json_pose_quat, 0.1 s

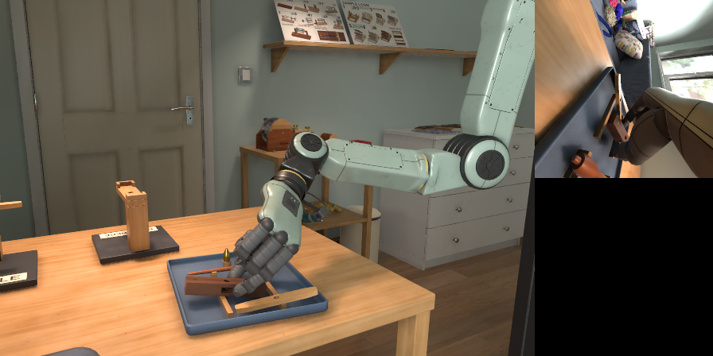R 618 171 833, 69 14 -71, -13 99 6, 19, tips 20 29 148, 20 82 150, 8 52 89, -14 48 80. Base. Camera 641 797 1124, -10 -97 -20, -99 10 0
{"arm": {"position": [0.618, 0.171, 0.833], "rotation": [0.378, -0.050, 0.923, 0.053], "gripper": 0.019, "thumb": [0.020, 0.029, 0.148], "index": [0.020, 0.082, 0.150], "middle": [0.008, 0.052, 0.089], "ring": [-0.014, 0.048, 0.080]}, "base": [0.000, 0.000, 0.000]}

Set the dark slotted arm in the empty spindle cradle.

{"arm": {"position": [0.617, 0.171, 0.832], "gripper": 0.015, "thumb": [0.020, 0.032, 0.148], "index": [0.020, 0.078, 0.150]}}
